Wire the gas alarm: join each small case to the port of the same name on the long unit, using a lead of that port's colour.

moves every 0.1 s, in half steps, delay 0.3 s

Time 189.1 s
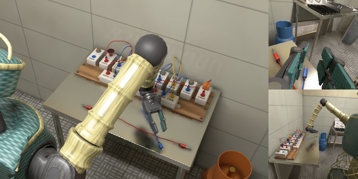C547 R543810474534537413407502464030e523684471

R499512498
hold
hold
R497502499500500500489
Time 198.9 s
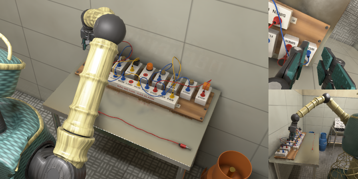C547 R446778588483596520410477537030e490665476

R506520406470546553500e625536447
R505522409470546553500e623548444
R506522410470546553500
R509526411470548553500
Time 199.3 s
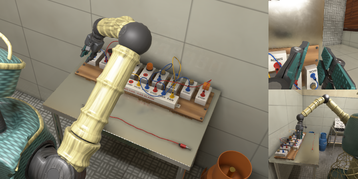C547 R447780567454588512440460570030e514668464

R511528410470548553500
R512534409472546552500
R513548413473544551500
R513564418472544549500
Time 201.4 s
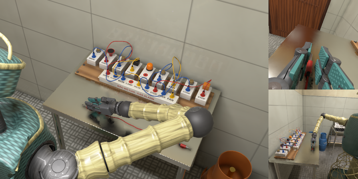C547 R453822526414532540542500591019e570733432

R501512502
R500512500
R498510501
R500500500
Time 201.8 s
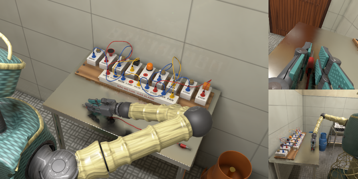C547 R453825526414533540542500591019e569735433

hold
hold
hold
hold
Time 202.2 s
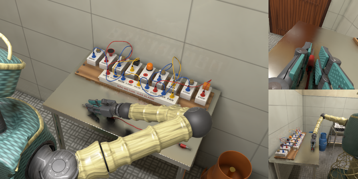C547 R453826526414533540542500591019e569735433

hold
R497500499500500500491
R497500499500500500491
R498500501500500500484
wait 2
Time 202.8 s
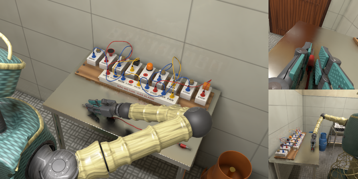C547 R453826526414533540542500591013e570735433

R503488498
R509472496
R518450495502494492500e497434488
R527432497503486479500e486394493
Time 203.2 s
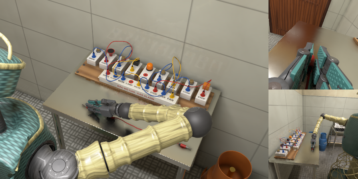C547 R453826526414533540542500591012e570735433

R530426502505480468500e471366500
R530438506506476458500e454356513
R534448512507472452500e440356522
R538456518507468445500e425356532
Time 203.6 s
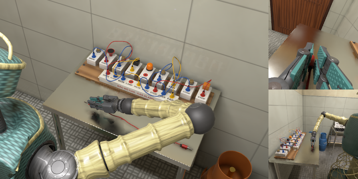C547 R458814526416540536537494593012e567716430

R544464524509464437500e398344545
R546472527510464431500e369338556
R547480529510464431500e349348562
R546488530510464431500e339368561
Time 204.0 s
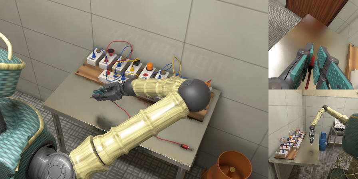C547 R466804528429566522511479597012e552686436

R547492532510464434500e336392559
R548494533509466437500e330410558
R549496535510466439500e345434555
R549500539510466439500e362456552
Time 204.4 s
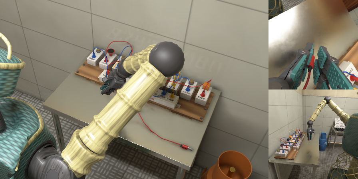C547 R476801534463592514474475593012e522659448

R558506556512466437500e366480561
R563512571510466439500e365500571
R559512588508476457500e419524567
R555512593505490478500e485542555
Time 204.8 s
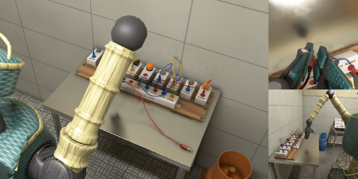C547 R487801542501599517443487581012e493650459

R545510573
R531508547
R511502524
R499500510501498497500
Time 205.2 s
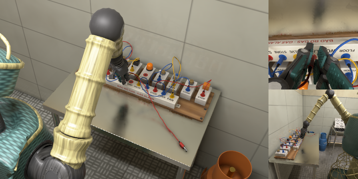C547 R500804560523595522430500572012e488657470

R498500501
hold
hold
hold
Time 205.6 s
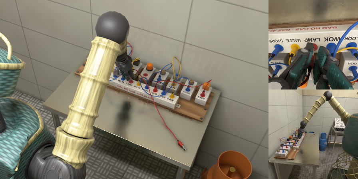C547 R502805564523594523430500571012e488659472

hold
hold
R502502499
R502504499499500498500
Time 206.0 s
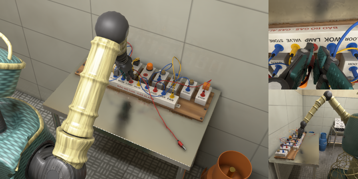C547 R502805564523594523430500571012e488659472

R500506500
R500506500
R499510498
R499512498
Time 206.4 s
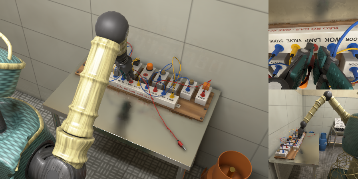C547 R502805564524594523430501571012e487659472

R500508500
hold
hold
R499514498
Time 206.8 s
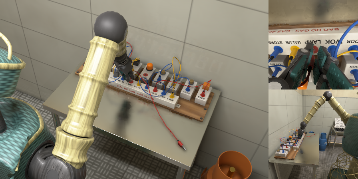C547 R502807564524594523430501571012e487660474

R499526498
R500530500
R500528500
R502528499
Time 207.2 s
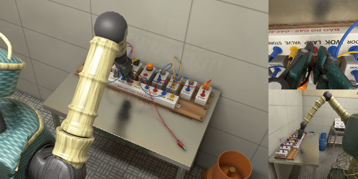C547 R502809564524594523430501571012e486661475

R501530497e504518514
R501528497e509518511
R502524496
hold
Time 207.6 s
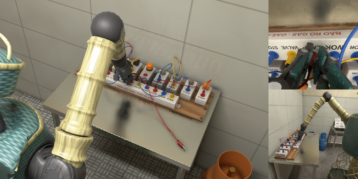C547 R502814564525594524430501571012e484663478

R501522497
R501510497
R500498500
R500496500
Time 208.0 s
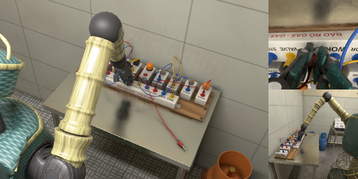C547 R502814564525594525430500571012e482663478

hold
hold
R499498498499500498510
hold
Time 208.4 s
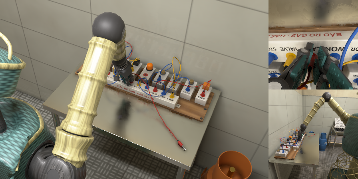C547 R502814564524594523430501571012e486664477

hold
R500498500
R497490499
R494476494
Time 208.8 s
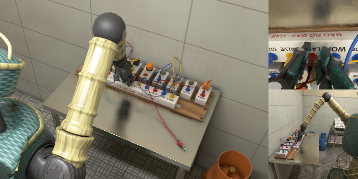C547 R502814564524594522430501571023e485663477

R487448487500502500507
R478414481e505446445
R475388473497498502500e520436425
R478376462489492502500e539438413
